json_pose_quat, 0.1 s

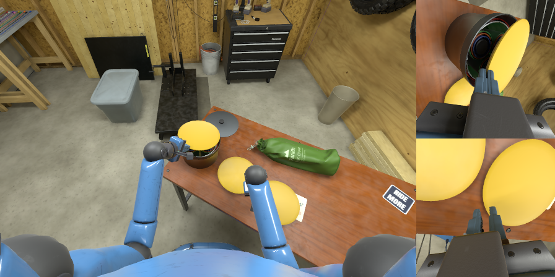R 365 -216 74, 0 -22 -98, -3 -98 22, 16. L 547 101 198, 57 -35 -74, 63 -39 67, 2. Base. Head 0 54. Camera 103 0 875, 59 0 -81, 0 -100 0
{"right": {"position": [0.365, -0.216, 0.074], "rotation": [0.110, 0.994, -0.016, 0.000], "gripper": 0.016}, "left": {"position": [0.547, 0.101, 0.198], "rotation": [0.313, 0.815, 0.454, 0.178], "gripper": 0.002}, "base": [0.000, 0.000, 0.000], "head": [0.000, 0.942]}

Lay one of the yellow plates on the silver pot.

{"right": {"position": [0.364, -0.217, 0.068], "rotation": [0.115, 0.993, -0.014, -0.001]}, "left": {"rotation": [0.315, 0.814, 0.454, 0.178], "gripper": 0.000}}
